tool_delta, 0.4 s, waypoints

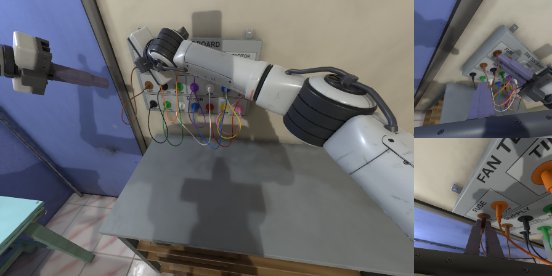R -225 140 555, -57 30 77, 43 90 -4, 10. L -311 165 453, 57 49 66, 70 -71 -8, 0. Base. Head 0 40. Camera 503, 0 64 77, 100 0 0

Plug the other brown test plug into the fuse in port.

R505502496499502501490 L500501500500501501501
